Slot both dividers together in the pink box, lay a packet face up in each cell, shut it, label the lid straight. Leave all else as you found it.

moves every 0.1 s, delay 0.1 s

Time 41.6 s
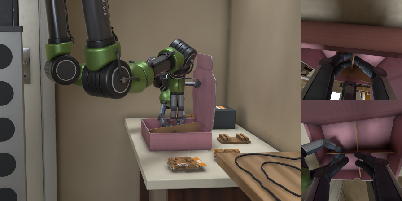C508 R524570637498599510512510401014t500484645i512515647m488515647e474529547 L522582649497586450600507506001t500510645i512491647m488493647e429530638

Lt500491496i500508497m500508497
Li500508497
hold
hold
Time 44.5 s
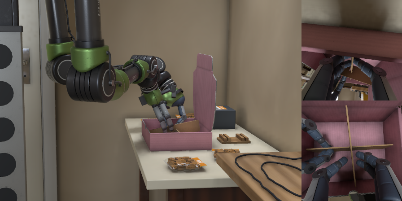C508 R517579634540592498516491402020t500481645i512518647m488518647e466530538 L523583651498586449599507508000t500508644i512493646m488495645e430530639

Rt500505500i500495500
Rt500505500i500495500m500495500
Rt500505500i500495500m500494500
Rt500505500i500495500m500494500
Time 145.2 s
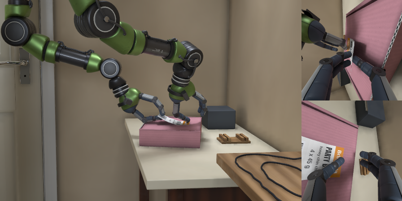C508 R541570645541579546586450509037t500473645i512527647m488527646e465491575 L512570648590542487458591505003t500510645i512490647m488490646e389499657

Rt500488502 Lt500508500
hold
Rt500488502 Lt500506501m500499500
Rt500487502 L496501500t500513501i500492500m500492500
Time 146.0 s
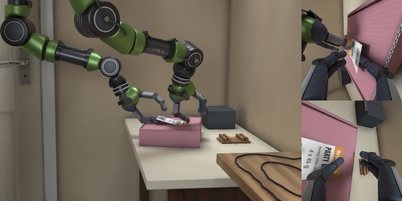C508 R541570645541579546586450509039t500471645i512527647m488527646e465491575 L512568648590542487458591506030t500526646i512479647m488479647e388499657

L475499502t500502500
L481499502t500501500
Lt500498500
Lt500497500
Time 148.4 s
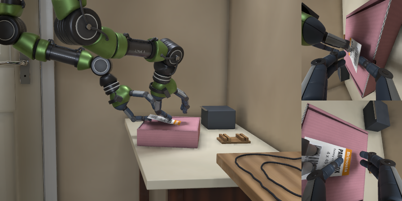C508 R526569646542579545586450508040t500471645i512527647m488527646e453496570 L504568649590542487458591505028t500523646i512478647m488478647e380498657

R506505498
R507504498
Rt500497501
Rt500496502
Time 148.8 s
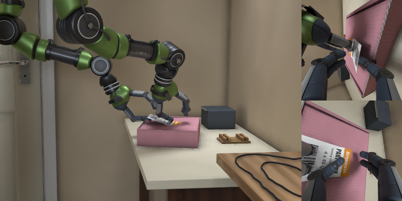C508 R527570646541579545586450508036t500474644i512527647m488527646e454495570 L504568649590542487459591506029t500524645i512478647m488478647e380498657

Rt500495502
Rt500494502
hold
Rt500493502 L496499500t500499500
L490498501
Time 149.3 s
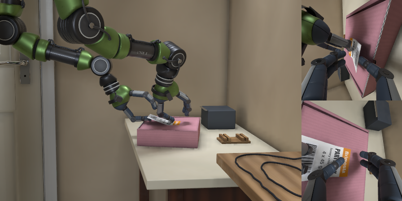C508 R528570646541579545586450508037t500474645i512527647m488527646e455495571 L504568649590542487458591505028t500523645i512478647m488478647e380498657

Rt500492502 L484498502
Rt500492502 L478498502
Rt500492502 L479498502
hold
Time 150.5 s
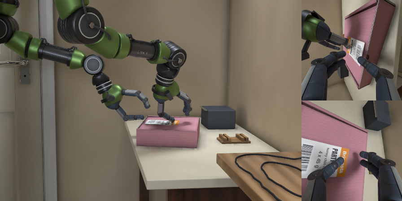C508 R528570646541579545586450508038t500472645i512527647m488527646e455495571 L497567650590542487458591506028t500523645i512478647m488478647e374497657

R508505497 L492508522500501500500
L496513516
R505506497t500494502 L500518509
Rt500496502 L505518503
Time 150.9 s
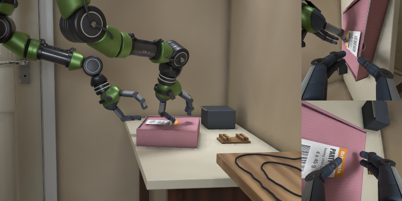C508 R530569646541579546587451508043t500467645i512527647m488527646e457494572 L494570657590542486459591506028t500523645i512478647m488478647e373497654

L507514500
Rt500497501 L506509499
Rt500497501
Rt500498501
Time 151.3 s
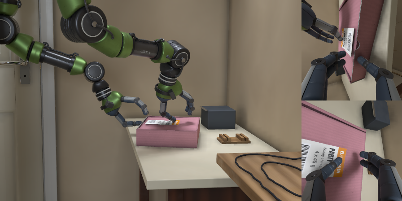C508 R530569646540579546587451508042t500468646i512527647m488527646e457494572 L496575658590542486459591506028t500523645i512478647m488478647e377498654

hold
Rt500498501
hold
Rt500498501
hold
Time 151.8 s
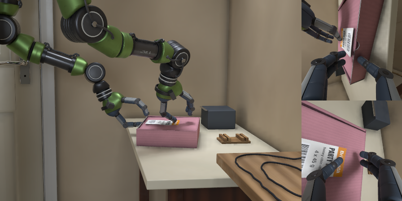C508 R530570646541579546587451508040t500470646i512527647m488527646e457494572 L496575658590542486458591506028t500523645i512478647m488478647e377498655

hold
hold
R501498498
R499492499
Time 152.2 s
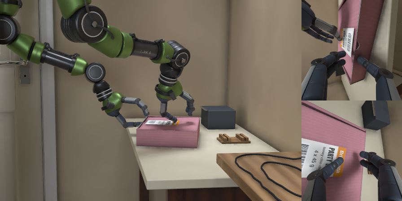C508 R531570646541579545587451508039t500471646i512527647m488527646e457494572 L496575658590542486458591506028t500523645i512478647m488478647e377498655

R490490500 L501500500
R478490502t500499500
R468496503t500502499 Lt500501500
R465500504 L499499499
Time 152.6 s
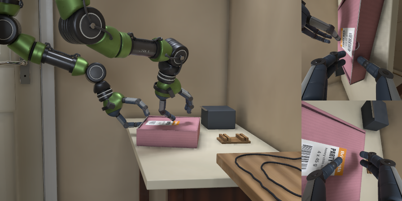C508 R528568646541579545586450508042t500468647i512527647m488527646e454496570 L497575658590542486458591506028t500523645i512478647m488478647e377498654

R474505503t500502499
R485509501
R495510500
R499510500
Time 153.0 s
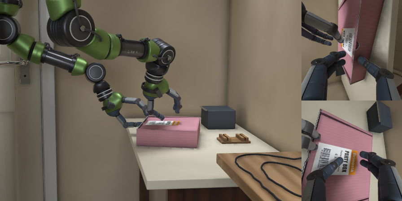C508 R519568647542579545586450508040t500471645i512527647m488527646e448497567 L497575658590542486458591506028t500523645i512478647m488478647e377498655

R500506500
R499502499
R499496499t500498501
R498490499
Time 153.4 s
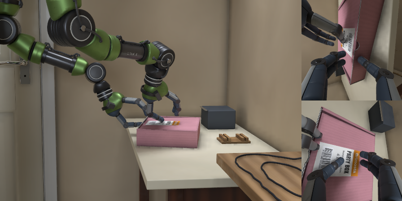C508 R519570648542579545586450508037t500473645i512527647m488527646e449497568 L497575658590542486458591506028t500523645i512478647m488478647e377498655

R489488501t500497501
R479490502t500499500
R470496503
R469501503
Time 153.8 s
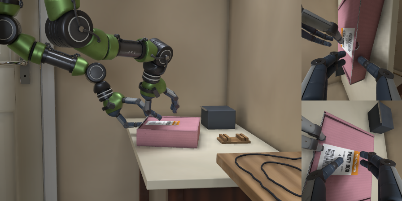C508 R516568648542579545586450508040t500470646i512527647m488527646e446498566 L497575658590542486458591506028t500523645i512478647m488478647e377498655

R477506502
R487509502
R495510500
R498509500
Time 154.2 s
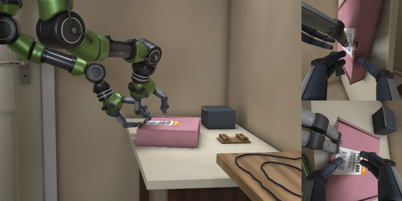C508 R508569649542579545586450508040t500470645i512527647m488527646e442498564 L497575658590542486458591506028t500523645i512478647m488478647e377498655

hold
R499504499
R500503499
Rt500498501
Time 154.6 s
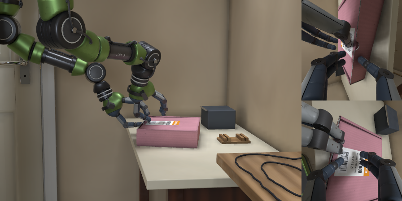C508 R508571649542579545586450508038t500473645i512527647m488527646e442498564 L497575658590542486458591506028t500523645i512478647m488478647e377498655

Rt500497501
Rt500497502
R504502499t500496502
R511502498
R518502497t500495501
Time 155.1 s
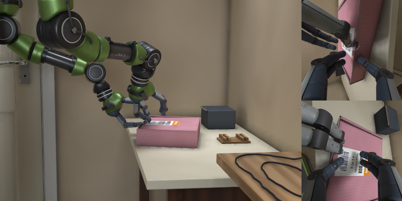C508 R508571649541579545586450508038t500473645i512527647m488527646e443498564 L497575658590542486458591506028t500523645i512478647m488478647e377498655

R523502496
R524502496
R524502496
R524503495t500496501
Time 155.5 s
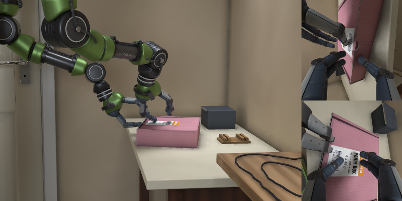C508 R514570649541579546586450508039t500471645i512527647m488527646e446498566 L497575658590542486458591506028t500523645i512478647m488478647e377498655

R524502495
R519502496
R512503497
R506500498
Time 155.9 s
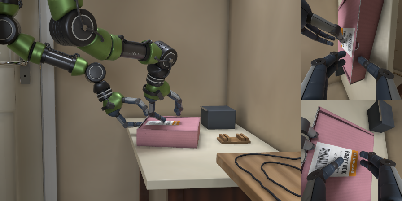C508 R521570647541579546587451508039t500471645i512527647m488527646e450497569 L497575658590542486458591506028t500523645i512478647m488478647e377498655

R502494498t500496501
R501488498
R500484498
R499485499t500502500
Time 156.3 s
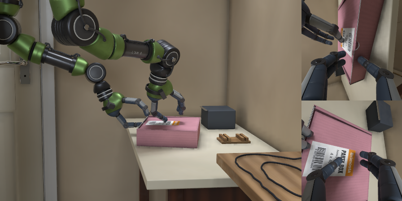C508 R523569647541579545586450508042t500468646i512527647m488527646e451496569 L497575658590542486458591506028t500523645i512478647m488478647e377498655

R499490499t500503499
hold
hold
Rt500501500
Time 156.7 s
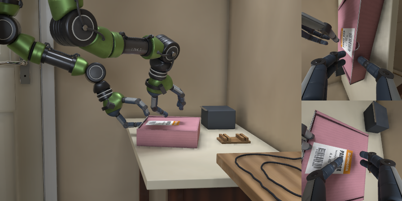C508 R523565647542579545586450508040t500470646i512527647m488527646e450497568 L497575658590542486458591506028t500523645i512478647m488478647e377498655

hold
R499499498 L498500501
R498493493 L493499507
R496487486t500496500i500505500m500505500 L489498516t500504500i500496500m500496500
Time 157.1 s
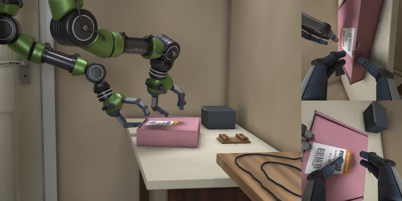C508 R523565647542579545586450508039t500471646i512527647m488527646e450497568 L497575658590542486458591506028t500523645i512478647m488478647e377498654

R492484478t500488500i500513500m500513500 L489492526t500512500i500488500m500487500
R487484471t500486500i500515500m500515500 L493483535t500520500i500480500m500480500
R479486463t500489500 L497474543
R472488455 L501466549
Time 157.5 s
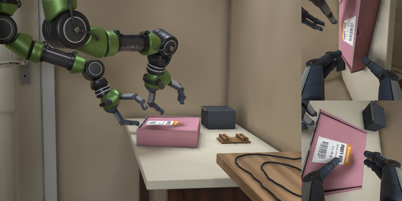C508 R520560639542579545586450508063t500460646i512539647m488539647e446498564 L494572668590542486458591506056t500538646i512464647m488464647e376497652

R467490450 L503462552
R465490448 L504461552
R465490448 L503464548
R465490449 L502470540
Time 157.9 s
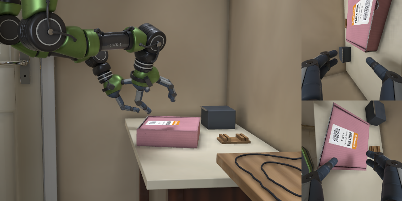C508 R509556623542579545586450508069t500456646i512543647m488543646e432500553 L495560685590542486458591506069t500544645i512458647m488458647e380498649

R469491454 L502481526
R474493462
R483495476 L500497504
hold
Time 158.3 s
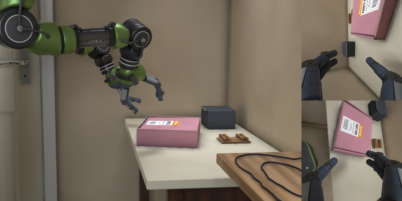C508 R499553609542579545586450508069t500456646i512543647m488543646e417498544 L496554693590542486458591506069t500544645i512457647m488458647e385499650

R497499496
hold
hold
hold
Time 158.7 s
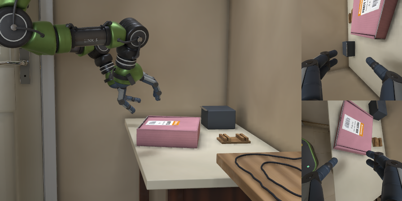C508 R498553607542579545586450508070t500456646i512543647m488543646e414497543 L496554694590542486458591506069t500544645i512457647m488458647e385499650

hold
L498499499
hold
L498499499
L499499499
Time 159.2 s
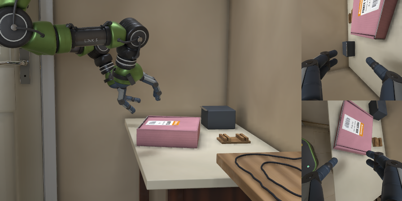C508 R498553607542579545586450508070t500456646i512543647m488543646e414497543 L496554693590542486458591506069t500544645i512457647m488458647e385499650

hold
hold
hold
hold
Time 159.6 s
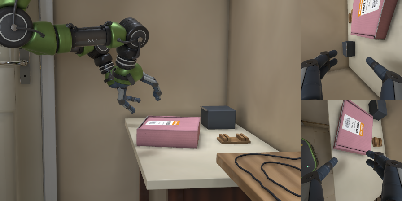C508 R498553607542579545586450508070t500456646i512543647m488543646e414497543 L496554693590542486458591506069t500544645i512457647m488458647e384499650

hold
hold
hold
hold
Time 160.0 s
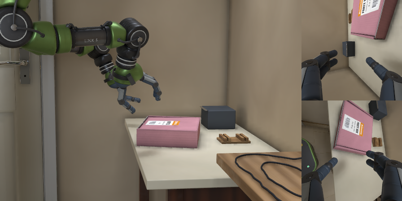C508 R498553607542579545586450508070t500456646i512543647m488543646e414497543 L496554693590542486458591506069t500544645i512457647m488458647e384499650

done
